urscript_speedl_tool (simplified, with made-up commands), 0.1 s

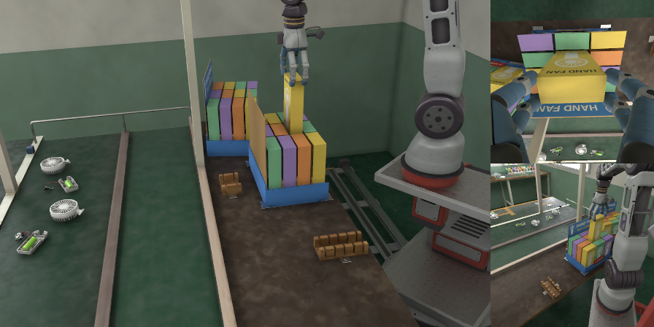R 130 468 1420, 0 100 0, 17 0 -99, 81, tips 18 -49 147, 18 48 147, -18 48 147, -18 -49 146. Base. Camera 834, -2 47 88, 100 4 0

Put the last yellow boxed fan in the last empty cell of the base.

speedl(in_tool([-0.002, -0.001, 0.186, 0.00, 0.00, 0.00]), a=5)
rq_move(122)
set_thumb([0.000, 0.000, 0.000])
set_index([0.000, 0.000, 0.000])
set_middle([0.000, 0.000, 0.000])
set_ring([0.000, 0.000, 0.000])
set_base([0.000, 0.000, 0.00])
